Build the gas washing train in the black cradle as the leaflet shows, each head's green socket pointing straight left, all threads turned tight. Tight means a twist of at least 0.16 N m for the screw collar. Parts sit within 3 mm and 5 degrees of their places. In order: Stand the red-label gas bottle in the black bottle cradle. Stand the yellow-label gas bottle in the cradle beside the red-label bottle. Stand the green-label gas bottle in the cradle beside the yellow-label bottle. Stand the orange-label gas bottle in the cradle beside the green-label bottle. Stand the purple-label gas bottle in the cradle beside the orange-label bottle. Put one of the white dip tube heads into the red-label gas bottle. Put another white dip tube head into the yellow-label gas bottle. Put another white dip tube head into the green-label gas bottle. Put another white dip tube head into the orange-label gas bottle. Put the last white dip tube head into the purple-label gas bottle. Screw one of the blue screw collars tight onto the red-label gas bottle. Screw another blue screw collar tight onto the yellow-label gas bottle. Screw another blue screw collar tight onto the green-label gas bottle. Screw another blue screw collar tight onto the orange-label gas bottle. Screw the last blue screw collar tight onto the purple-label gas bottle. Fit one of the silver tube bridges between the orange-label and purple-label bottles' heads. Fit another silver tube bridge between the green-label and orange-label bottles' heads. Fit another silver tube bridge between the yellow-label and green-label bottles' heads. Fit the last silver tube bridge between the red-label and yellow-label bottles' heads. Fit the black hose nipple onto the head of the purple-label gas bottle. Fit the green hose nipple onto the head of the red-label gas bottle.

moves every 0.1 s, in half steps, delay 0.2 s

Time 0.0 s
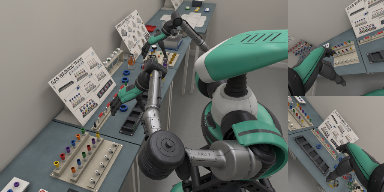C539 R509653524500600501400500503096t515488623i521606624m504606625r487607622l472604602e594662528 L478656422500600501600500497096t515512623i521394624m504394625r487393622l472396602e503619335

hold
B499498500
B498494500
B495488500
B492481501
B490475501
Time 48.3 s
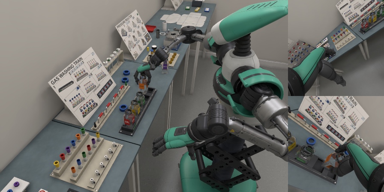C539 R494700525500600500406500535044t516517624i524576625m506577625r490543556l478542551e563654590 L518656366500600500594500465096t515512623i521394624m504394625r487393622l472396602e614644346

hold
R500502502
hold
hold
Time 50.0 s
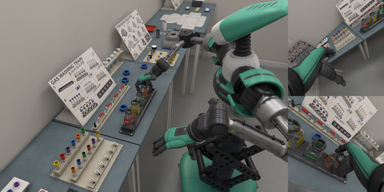C539 R495712524499600499407500536047t515515624i524577625m507577625r490543556l478542551e563659589 L518656366500600500594500465096t515512623i521394624m504394625r487393622l472396602e614644346

Rt500494500i500505500m500505500r500499501l500499501
Rt500493500i500505500m500505500r500499502
Rt500495500r500498506l501498505
Rt500499500r500499504l501499503
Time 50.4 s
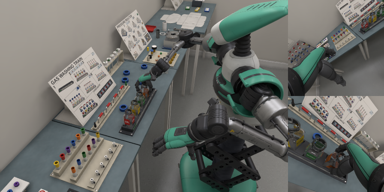C539 R495713524500600499407500536055t515512625i524581625m507581625r490543556l478541551e563659589 L518656366500600500594500465096t515512623i521394624m504394625r487393622l472396602e614644346

Rr500499507l501499506
Rl500499504
Rr500499504l500499504
Rt500501500
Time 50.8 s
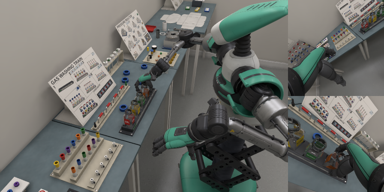C539 R495713524500600499407500536060t515509624i524584625m507584625r490541563l479540557e563659589 L518656366500600500594500465096t515512623i521394624m504394625r487393622l472396602e614644346

Rr500500501
hold
R508496515500498500500t500497500i500503500m500503500
R518490539500496500500
R532482570500494500500
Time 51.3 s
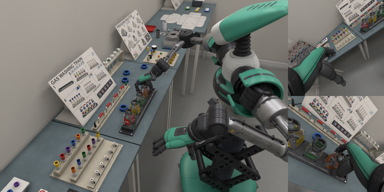C539 R495713525500600499407500536060t515509624i524584625m507584625r490540566l478539559e564658589 L518656366500600500594500465096t515512623i521394624m504394625r487393622l472396602e614644346

R542476595500492500500
R549472607500490500500
R552472609500490500500
R552472609500490500500
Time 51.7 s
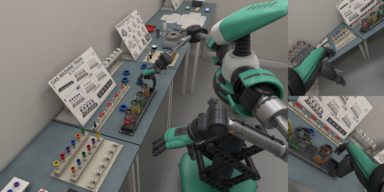C539 R503709542500600499405500531064t515507624i524586625m507586625r490540566l478539559e583651599 L518656366500600500594500465096t515512623i521394624m504394625r487393622l472396602e614644346

R550472609500492500500
R550472611500492498500e625450498
R550472609500490498500
R550472609500490500500
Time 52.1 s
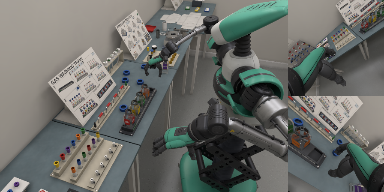C539 R513703563500600499403500525065t515507624i524586625m507587625r490540566l478539559e608639602 L518656366500600500594500465096t515512623i521394624m504394625r487393622l472396602e614644346

R552472611502490500500
R552472611502490500500
R550472609500490500500e571482470
R549472607500490500500
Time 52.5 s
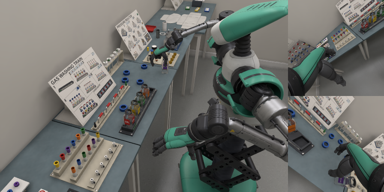C539 R523698585500600500402500518065t515507624i524586625m507587625r490540566l478539559e628631597 L518656366500600500594500465096t515512623i521394624m504394625r487393622l472396602e614644346

R549472607500490500500
R542488586501492498500
R525514551
R509528520500496498500
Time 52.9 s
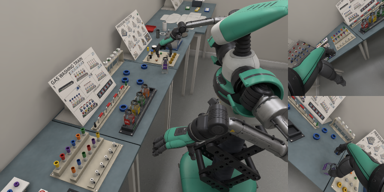C539 R532693606500600500401500512065t515507624i524586625m507587625r490540566l478539559e638630592 L518656366500600500594500465096t515512623i521394624m504394625r487393622l472396602e614644346

R501520506
hold
hold
hold
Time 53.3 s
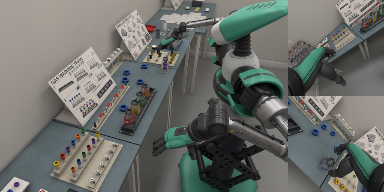C539 R533697609501600499401501510065t515507624i524586625m507587625r490540566l478539559e638631592 L518656366500600500594500465096t515512623i521394624m504394625r487393622l472396602e614644346

hold
hold
R502520500502500501500t500505500i500495500m500495500
R501544498t500508500i499496500m500497500
R501564498t500502500i500498500m500498500
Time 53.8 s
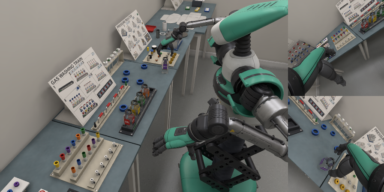C539 R533698608500600500401500510063t515507624i524586625m507586625r490540566l478539559e638631592 L518656366500600500594500465096t515512623i521394624m504394625r487393622l472396602e614644346

R500570500t500503500i500498500m500498500e484510510
R500562500t500511499i500493500m500493499r500500498l501500498e484512510
R500546500t500503500i500498500m500499500r500499500l501500500
R500524500t500498500i500501500r500500501
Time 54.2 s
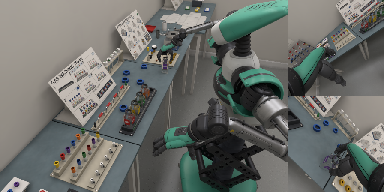C539 R534711608500600500401500510052t515514624i524581625m507581625r490540566l479539559e635632594 L518656366500600500594500465096t515512623i521394624m504394625r487393622l472396602e614644346

Rt500494500i500503500r500500501l500500501
Rt500496500
Rt500503500i500497500m500497500
Rt500506500i500495500m500495500
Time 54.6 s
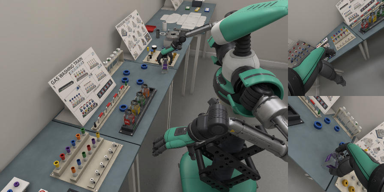C539 R534714608500600500401500510055t515512624i524582625m507582625r490540566l479539559e634632595 L518656366500600500594500465096t515512623i521394624m504394625r487393622l472396602e614644346

Ri500495500
Rt500504500i500495500m500495500
Rt500505500i500498500m500498500
Rt501517497i499493499m499493498r500500498l500501498
Rt502527494i499488498m499489497r500500497l501500497
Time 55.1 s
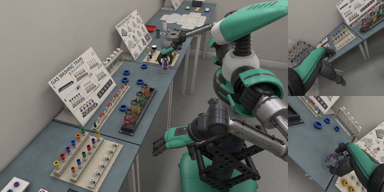C539 R534714608500600500401500510047t515515625i524577625m507578625r490540566l479539559e634632595 L518656366500600500594500465096t515512623i521394624m504394625r487393622l472396602e614644346

Rt502529492i499487497m499487496l501500497
Rt502530492i499484497m500485496r500500497l501500497
Rr500500497
Rl500500498
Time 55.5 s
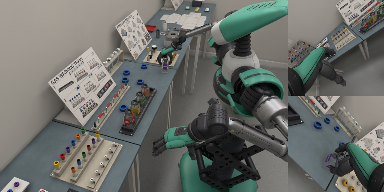C539 R534714608500600500401500510044t515518624i524577625m506577625r490540563l479539556e634632595 L518656366500600500594500465096t515512623i521394624m504394625r487393622l472396602e614644346

Rr500500497l500500498
hold
Rr500501497l500501498
R499490494500502500500
R492470483500504500500
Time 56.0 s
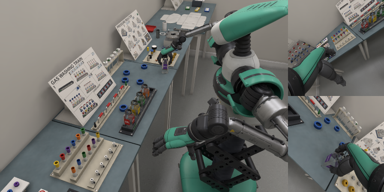C539 R534714608500600500401500510044t515518624i524577625m507577625r490540559l479540553e634632595 L518656366500600500594500465096t515512623i521394624m504394625r487393622l472396602e614644346

R480462460500506500500r499501499l500501499
R463466427500508500500
R453478402500510500500e468512514
R449482393500512500500r500501499l500501499e460522520
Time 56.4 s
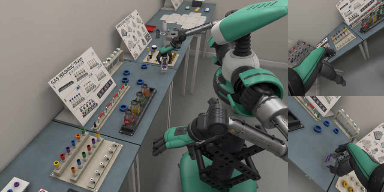C539 R530708601500600500401500514044t515518624i524577625m507577625r490541557l478541552e633631595 L518656366500600500594500465096t515512623i521394624m504394625r487393622l472396602e614644346

R447484394500512500500e444530524
R449482395498512500500
R449484395498512500500
R449482393498512500500
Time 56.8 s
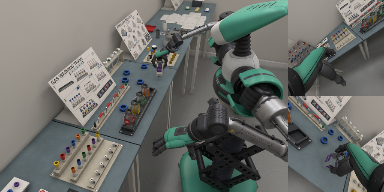C539 R520705580500600500402500522044t515518624i524577625m507577625r490542556l478542551e623636599 L518656366500600500594500465096t515512623i521394624m504394625r487393622l472396602e614644346

R449482393500510500500
R449484395500510500500
R451484395500510500500
R452486397500512500500
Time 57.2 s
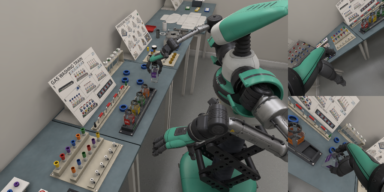C539 R510702559500600500404500529044t515518624i524577625m507577625r490542556l478542551e602642602 L518656366500600500594500465096t515512623i521394624m504394625r487393622l472396602e614644346

R461498419500510500500
R478520454
R494530485
hold
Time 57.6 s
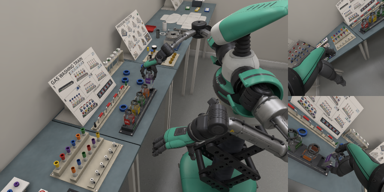C539 R502702543500600500406500535044t515518624i524577625m507577625r490542556l478542551e582649599 L518657366500600500594500465096t515512623i521394624m504394625r487393622l472396602e614644346

hold
hold
hold
hold
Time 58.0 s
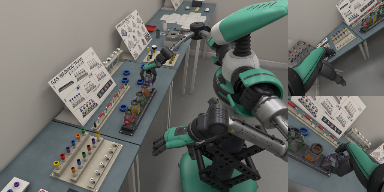C539 R502704542500600500406500535044t515518624i524577625m507577625r490542556l478542551e581650599 L518656366500600500594500465096t515512623i521394624m504394625r487393622l472396602e614644346

hold
R502508501500504498500
R500520502498508499500
R500528500
R500530500t504529492r500501499e495504497
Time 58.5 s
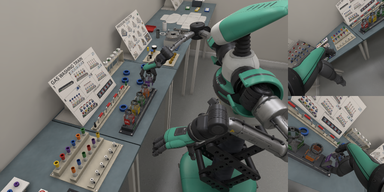C539 R502706542501600500407501537044t515518624i524577625m507577625r490542556l478542551e581650598 L518656366500600500594500465096t515512623i521394624m504394625r487393622l472396602e614644346

R500528500e496500499
R500526500t503522495i498488498m499489497r500501500
Rt500508499i499496499m500496499r500500501
R502506500t499500500i500501500m500501500
